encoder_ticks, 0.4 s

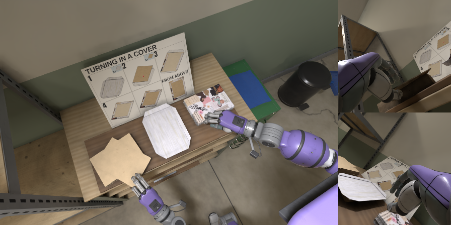R joints 30 52 -34 116 45 -14 4, 487 -113 119, 50 41 -77, 58 49 64, 22, tips 15 28 124, 23 66 125, 6 65 125, -10 40 66. L joints -1 25 -29 102 71 61 -60, 414 232 50, 88 32 -35, -32 -12 -94, 21, tips 16 -29 125, 23 -65 125, 6 -65 125, -10 -40 66. Torso joints 489. Base. Camera 287 151 900, 36 -16 -92, -41 -91 0
2386,2639,1661,3368,2557,1883,2090,22,15,28,124,23,66,125,6,65,125,-10,40,66,2041,2328,1723,3209,2860,2745,1369,21,16,-29,125,23,-65,125,6,-65,125,-10,-40,66,489,0,0,2048

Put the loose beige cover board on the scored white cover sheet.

2386,2639,1661,3368,2557,1884,2090,23,15,28,125,24,66,125,6,66,125,-10,40,66,2050,2347,1722,3198,2861,2731,1396,16,15,-33,125,23,-61,125,6,-61,125,-10,-40,66,489,0,0,2048
